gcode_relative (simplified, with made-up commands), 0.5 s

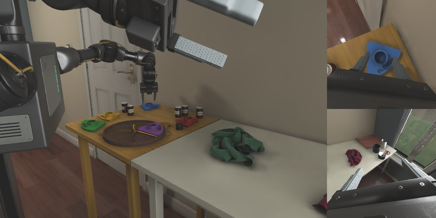R 431 -527 1238, 83 -41 -38, -23 -87 43, 110. L 574 658 884, 7 50 -87, 99 -13 0, 65. Camera 280 -780 1237, 25 93 -28, 96 -27 -2

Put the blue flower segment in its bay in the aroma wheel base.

T2 G91 G1 X0.9 Y6.2 Z-30.1
